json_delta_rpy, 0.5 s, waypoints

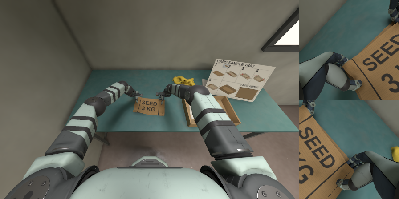R 609 -99 829, -36 15 -92, 93 5 -35, 45, tips 13 11 104, 18 69 105, 3 68 105, -11 69 102. L 624 99 830, -25 -15 -96, -97 10 24, 46, tips 13 -10 104, 17 -68 105, 4 -68 106, -10 -69 102. Base. Head 0 55. Camera 129 0 1547, 57 0 -82, 0 -100 0

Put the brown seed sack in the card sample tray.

{"right": {"position": {"x": -18.6, "y": -66.9, "z": 85.8}, "rotation": {"roll": 1.2, "pitch": -5.0, "yaw": 3.7}, "thumb": {"thumb_x": 0.1, "thumb_y": 0.1, "thumb_z": 0.0}, "index": {"index_x": -0.1, "index_y": -0.2, "index_z": 0.0}, "middle": {"middle_x": 0.6, "middle_y": 0.7, "middle_z": -0.5}, "ring": {"ring_x": 0.0, "ring_y": 0.1, "ring_z": 0.0}}, "left": {"position": {"x": -18.0, "y": 66.2, "z": 86.3}, "rotation": {"roll": -0.8, "pitch": -4.0, "yaw": -3.2}, "thumb": {"thumb_x": 0.1, "thumb_y": 0.2, "thumb_z": 0.1}, "index": {"index_x": -0.1, "index_y": 0.1, "index_z": 0.0}, "middle": {"middle_x": 0.0, "middle_y": 0.1, "middle_z": 0.0}, "ring": {"ring_x": 0.0, "ring_y": -0.2, "ring_z": 0.0}}, "base": {"forward": -0.1, "left": 0.0, "turn_left": 0.0}}
